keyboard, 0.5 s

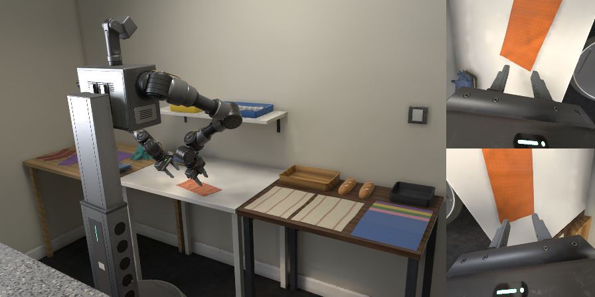R -149 759 1986, 33 83 44, 54 -55 64, 46. L -316 760 2126, 48 82 31, -53 55 -64, 46. Base. Camera 1645, -2 29 96, 100 6 0

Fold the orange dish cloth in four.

R> d8 r16 w56 k7 q16 j6 L> r17 s4 k8 q14 j4
